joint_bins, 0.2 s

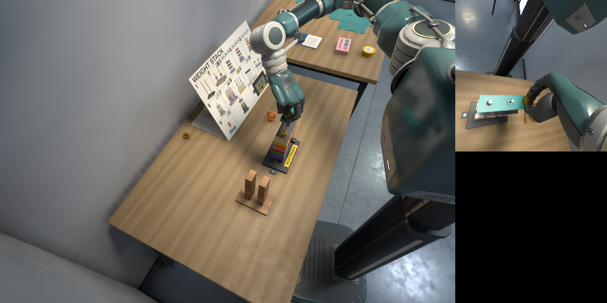R joints 80 75 -89 126 120 -82 -88, 298 -192 277, 0 0 -100, -72 70 0, 17, tips 13 31 123, 20 64 125, 6 61 124, -10 42 56, -22 42 51. Torso joints 765. Base. Camera 338 371 868, 15 -55 -82, -98 -21 -4

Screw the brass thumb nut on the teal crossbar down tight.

127 131 128 129 128 133 134 4 128 128 128 128 128 128 128 128 128 128 129 127 128 128 128 128 128 128 128
